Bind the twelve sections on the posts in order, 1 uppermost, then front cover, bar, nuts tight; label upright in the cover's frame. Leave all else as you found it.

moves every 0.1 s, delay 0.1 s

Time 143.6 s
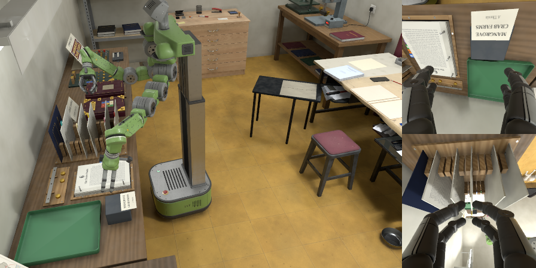C536 R325740686513567427598501518011t519487646i518514646m482513646r482486646e378742749 L391754514468594509518516403126t518574647i518426647m482426647r482574647e430703584

R501530501502499500500
R501516501
hold
hold
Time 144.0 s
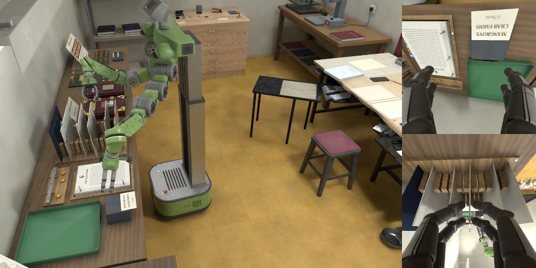C536 R325754687515570431598500521011t519487646i518514646m482513646r482486646e380748749 L391754515468594509518516403126t518574647i518426647m482426647r482574647e430704584

hold
R503500491
R506502480
R508502473
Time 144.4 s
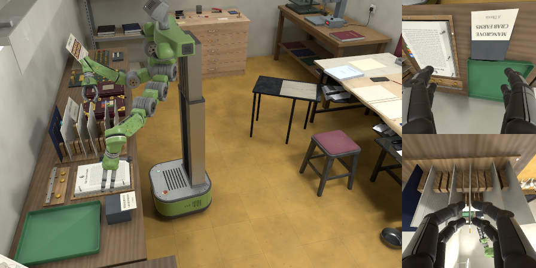C536 R326754684515571431598500521011t519487646i518514646m482513646r482486646e380748748 L391754515468594509518516403126t518574647i518426647m482426647r482574647e430704584

R508502472
R507502475
R505502481500500501500
R503501491
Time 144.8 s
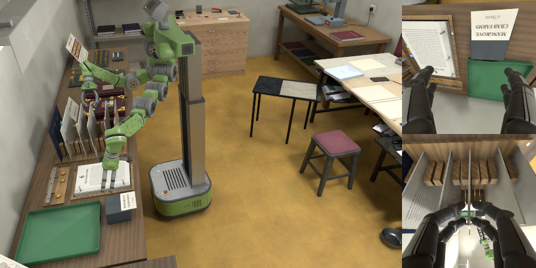C536 R328755673515571431598500521011t519487646i518514646m482513646r482486646e380749743 L391754514468594509518516403126t518574647i518426647m482426647r482574647e429704584

hold
hold
hold
hold
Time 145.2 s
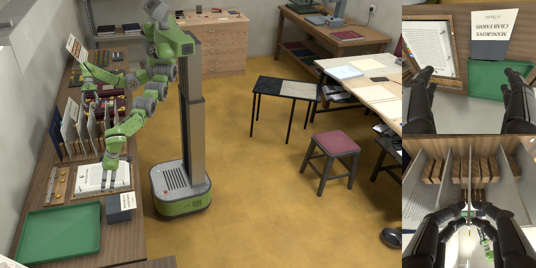C536 R329756671515571431598500521011t519487646i518514646m482513646r482486646e381750742 L391754515468594509518516403126t518574647i518426647m482426647r482574647e429704584

hold
R501500501
R501501501
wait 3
Rt500504500i500496500m500496500r500505500
hold
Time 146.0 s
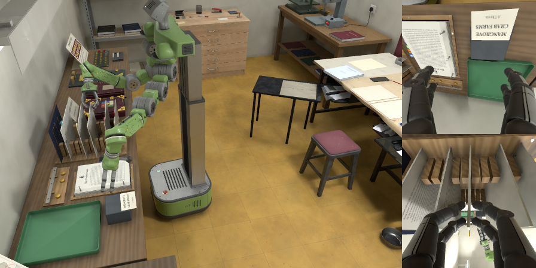C536 R329756671515571431598500521011t519487646i518514646m482513646r482486646e381750742 L391754514468594509518516403126t518574647i518426647m482426647r482574647e429704584

Rt500504500i500496500r500505500
Rt500504500i500496500m500496500r500505500
Rt500504500i500496500m500496500r500505500
Rt500504500i500501500m500499500r500500499
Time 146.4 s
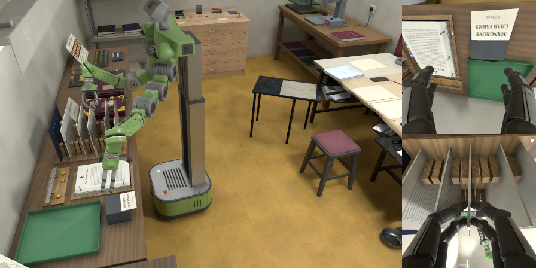C536 R329756671515571431598500521003t519491646i518510647m482509646r482491647e381750742 L391754514468594509518516403126t518574647i518426647m482426647r482574647e429704584

Rt500505497i500491496m500491496r500510495
Rt500516491i500474485m500475486r500526485
Rt500526482i500461472m500462472r500538473
Rt500528481i500459469m500460469r500540469
Ri500460470m500461470r500539470
R502499502i500460471m500461471
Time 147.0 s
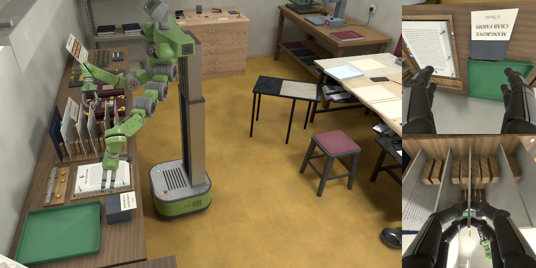C536 R329756671515571431598500521000t519495645i518508645m482507645r482494645e381750742 L391754514468594509518516403126t518574647i518426647m482426647r482574647e429704584

R503493500498500499500r500539471
R503482497494500498500
R503470494489500498500
R503460491484500497500
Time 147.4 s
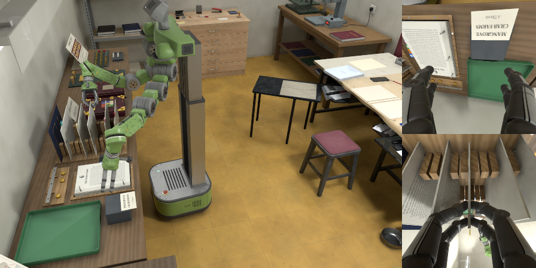C536 R330752670516567428598500521000t519495645i518508645m482507645r482494645e381750742 L391754514468594509518516403126t518574647i518426647m482426647r482574647e430704584

R504454489481500496500
R504451488480500496500
R504450488480500496500
R504449488480500495500
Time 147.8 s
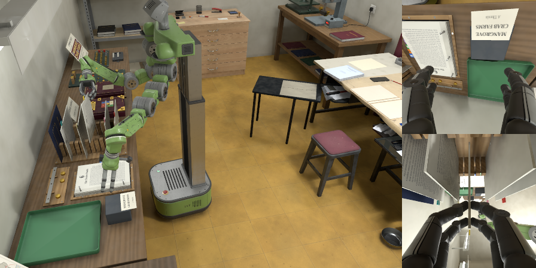C536 R331732664519547413598500521000t519495645i518508645m482507645r482494645e378748743 L391754514468594509518516403126t518574647i518426647m482426647r482574647e430704584

R504450488479500495500
R504450487479500495500
R504450487479500496500
R505451487480500496500
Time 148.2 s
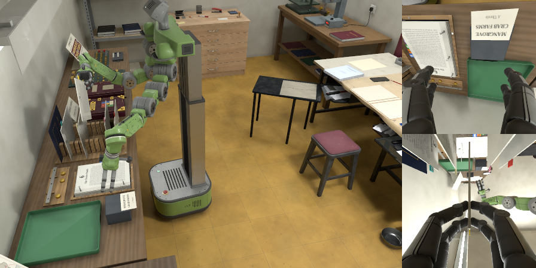C536 R332708657521516404598500521000t519495645i518508645m482507645r482494645e375746741 L391754514468594509518516403126t518574647i518426647m482426647r482574647e430704584

R505451487479500496500
R505451487479500495500t499526483m500460470
R506452486480501494500
R510455483481502492500
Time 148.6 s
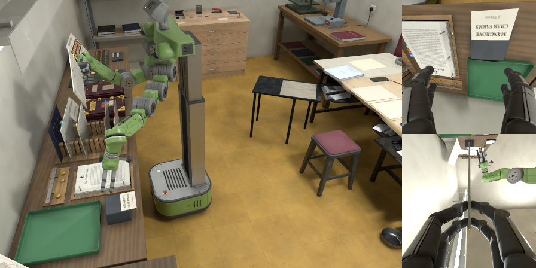C536 R334687650521488403598499521000t518495645i518508645m482507645r482494645e374745738 L391754514468594509518516403126t518574647i518426647m482426647r482574647e430704584

R515464479484504489500
R521477476489505485500
R526491476494506482500
R528501477499506481500
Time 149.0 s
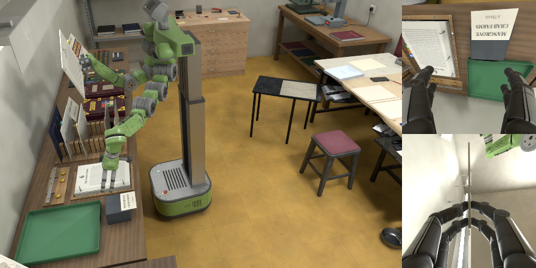C536 R341677640511470405597483516000t518495645i518508645m482507645r482494645e381747733 L391754514468594509518516403126t518574647i518426647m482426647r482574647e430704584

R528508478501506481500
R527509478502506482500
R527510478502506482500
R527510478502506481500
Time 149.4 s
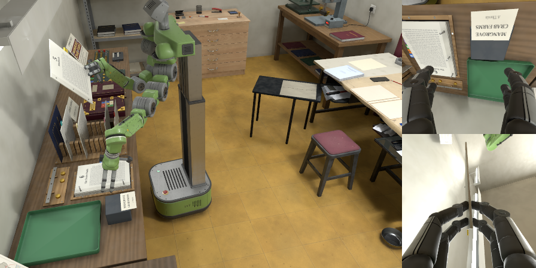C536 R351680631497472404592461508000t518495645i518508645m482507646r482494645e391750732 L391754514468594509518516403126t518574647i518426647m482426647r482574647e429704584

R527510478503505481500
R528510478503505482500t500525483i500460470m500459468r500538472
R528509478503506482500
R527510478503506482500
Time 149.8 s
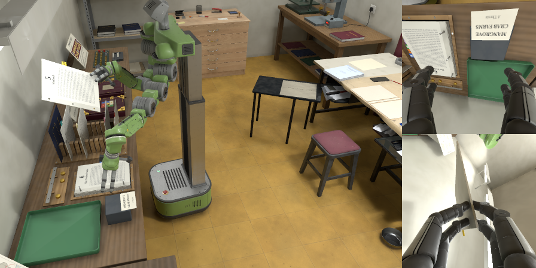C536 R363686619481481404575434498000t518496644i518509646m482508646r482495645e403747732 L391754514468594509518516403126t518574647i518426647m482426647r482574647e429704584

R526511478502506482500
R526515478502506482500
R527520478501506482500t500524485i500459469m500458467
R527526477500506482500
